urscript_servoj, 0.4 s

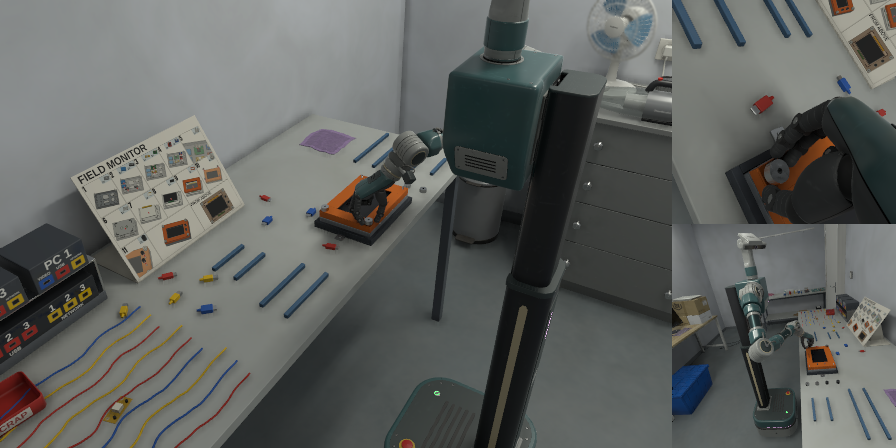R joints 15 50 -57 128 18 -59 35, 358 -62 870, -1 1 -100, 82 57 0, 25, tips 15 27 125, 23 66 126, 6 66 126, -10 40 66, -21 39 59. Torso joints 801. Base. Camera -233 1048 1715, 44 -70 -57, -85 -52 -2
servoj([0.2546, 0.8675, -0.9935, 2.2396, 0.3211, -1.0285, 0.6043])
rq_move(190)
set_thumb([0.015, 0.027, 0.125])
set_index([0.023, 0.066, 0.126])
set_middle([0.006, 0.066, 0.126])
set_ring([-0.010, 0.040, 0.066])
set_little([-0.021, 0.039, 0.059])
set_torso([0.801])
set_base([0.000, 0.000, 0.0000])

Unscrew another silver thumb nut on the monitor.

servoj([0.0533, 0.4911, -0.8903, 2.2296, -0.2680, -1.6423, 1.1975])
rq_move(250)
set_thumb([0.015, 0.032, 0.125])
set_index([0.023, 0.060, 0.126])
set_middle([0.006, 0.060, 0.126])
